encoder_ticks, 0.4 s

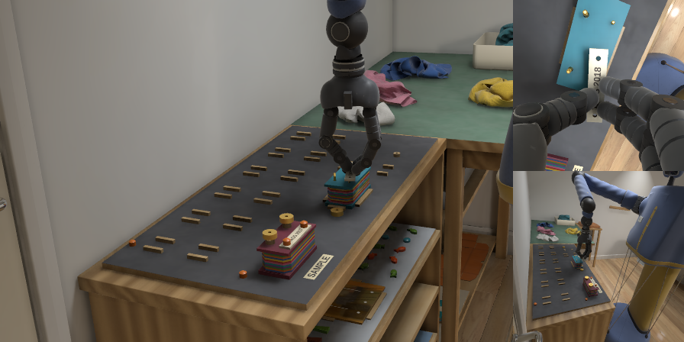R joints 105 25 -114 130 -68 0 -16, 534 -57 108, -2 -1 -100, -88 -47 2, 0, tips 0 -11 177, 15 10 178, -15 9 179. Torso joints 704. Base. Camera -189 1099 617, 60 -72 -36, -78 -62 -6
3242,2336,748,3527,1269,2050,1864,0,0,-11,177,15,10,178,-15,9,179,704,0,0,2048

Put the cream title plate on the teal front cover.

3234,2386,738,3517,1264,2046,1985,0,0,-3,174,15,3,175,-15,3,176,704,0,0,2048
